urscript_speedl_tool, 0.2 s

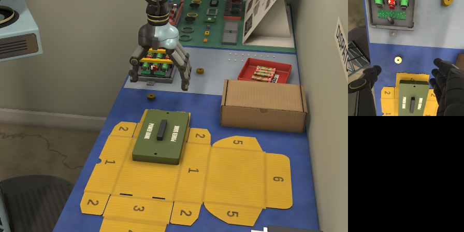R -45 702 1232, 0 100 0, 99 0 -14, 134, tips 0 -78 178, 30 79 179, 0 79 179, -30 79 179. Base. Camera 1610, 0 57 82, 100 0 0

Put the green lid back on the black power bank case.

speedl(in_tool([-0.255, 0.057, 0.000, 0.00, 0.00, 0.00]), a=5)
rq_move(16)
set_thumb([0.000, -0.021, -0.005])
set_index([0.000, 0.010, -0.004])
set_middle([0.000, 0.004, -0.006])
set_ring([0.000, 0.010, -0.006])
set_base([0.000, 0.000, 0.00])
